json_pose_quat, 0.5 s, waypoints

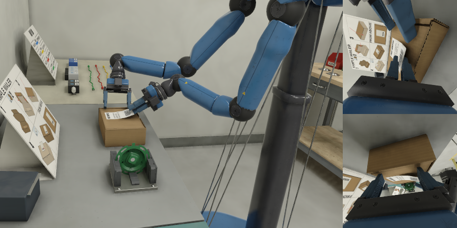R 599 -112 90, -4 68 -73, -100 -9 -3, 90. L 532 -49 98, 83 18 -52, -51 -11 -85, 13. Base. Camera 543 1218 567, -13 -93 -35, -99 10 9
{"right": {"position": [0.599, -0.112, 0.090], "rotation": [0.257, -0.692, 0.623, 0.259], "gripper": 0.090}, "left": {"position": [0.532, -0.049, 0.098], "rotation": [0.379, -0.680, 0.548, -0.308], "gripper": 0.013}, "base": [0.000, 0.000, 0.000]}

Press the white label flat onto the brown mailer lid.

{"right": {"position": [0.599, -0.112, 0.083], "rotation": [0.255, -0.693, 0.624, 0.255]}, "left": {"position": [0.540, -0.049, 0.123], "rotation": [0.349, -0.656, 0.591, -0.313]}}
